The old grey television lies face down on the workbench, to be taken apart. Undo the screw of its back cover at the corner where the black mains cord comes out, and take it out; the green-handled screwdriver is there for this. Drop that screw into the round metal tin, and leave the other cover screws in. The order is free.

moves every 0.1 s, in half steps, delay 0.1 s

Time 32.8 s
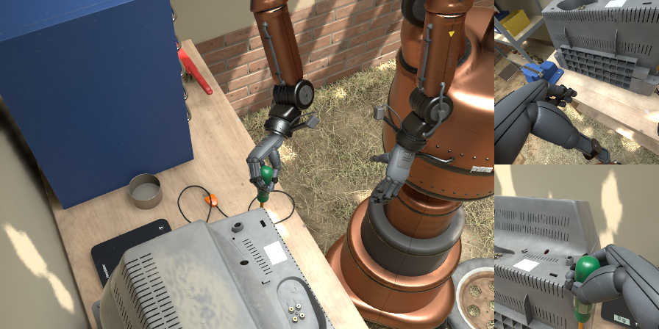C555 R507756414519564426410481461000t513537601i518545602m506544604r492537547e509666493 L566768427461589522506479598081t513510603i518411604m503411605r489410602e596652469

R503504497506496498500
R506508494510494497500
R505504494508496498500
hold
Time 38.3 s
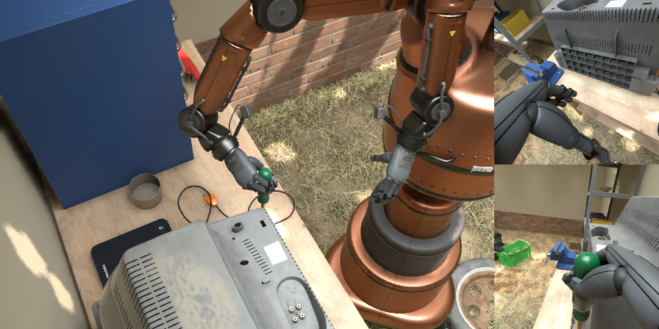C555 R509762422573568503520483404000t521540600i516546602m505544604r492536545e508679469 L567768427460589522506479598081t513510603i518411604m503411605r489410602e596652469

R496510507504434499500e531580415
R497508503504438499500e535586431
R499508502504460499500e524564463
R503508503
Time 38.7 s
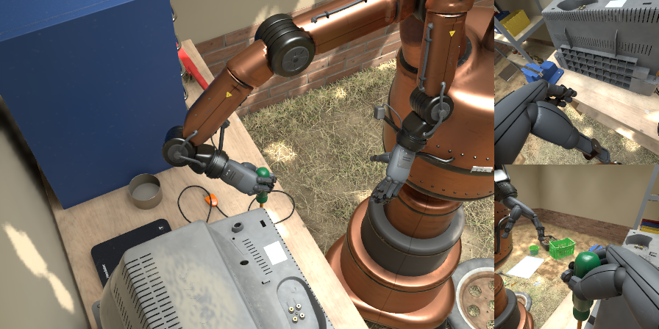C555 R506762424564568535561484422000t524540600i522546603m505543603r492536545e514694454 L567768427460589522506479598081t513510603i518411604m503411605r489410602e596652469

hold
hold
R502504501t494528480
R502502501504502499500
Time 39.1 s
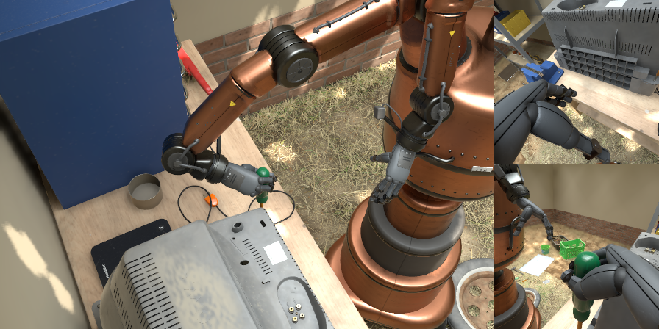C555 R506762424562568539565484426000t524540600i522546603m505543603r492536545e515696453 L567768427460589522506479598081t513510603i518411604m503411605r489410602e596652469

R506502498502530499500
R508502498502560499500
R510502499501576498500
R511502497499590498500
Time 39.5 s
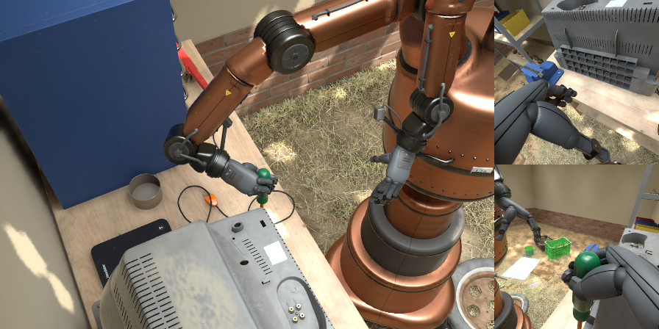C555 R508762423571568520540484410000t522540600i522546603m505542603r492536546e511682460 L566768427460589522506479598081t513510603i518411604m503411605r489410602e596651469

R512502490499602498500
R509502487499602498500t496528481i495486493m498485490
R505502488501598498500e496450583
R503502489501590498500e497470578
